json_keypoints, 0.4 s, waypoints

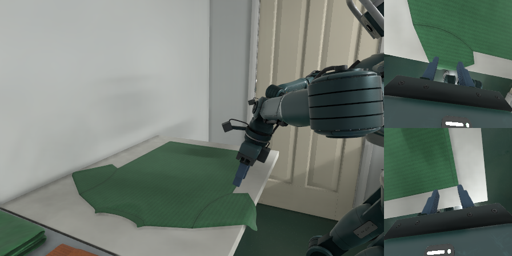R 455 -223 902, 30 0 -95, 1 -100 0, 45. L 397 253 909, 31 0 -95, 1 -100 0, 45. Base. Camera 216 914 1226, 44 -87 -24, -89 -45 -1
{"right": {"points": [418.6, -223.2, 1016.3, 454.4, -190.9, 901.7, 454.9, -256.0, 902.0]}, "left": {"points": [359.9, 253.1, 1023.2, 397.2, 220.9, 909.1, 396.5, 286.0, 909.1]}, "base": [0.0, 0.0, 0.000]}

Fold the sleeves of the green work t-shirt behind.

{"right": {"points": [422.0, -229.4, 990.4, 461.5, -198.5, 877.0, 462.0, -260.6, 877.3]}, "left": {"points": [344.6, 261.3, 993.1, 385.4, 230.7, 880.2, 384.7, 292.7, 880.1]}}
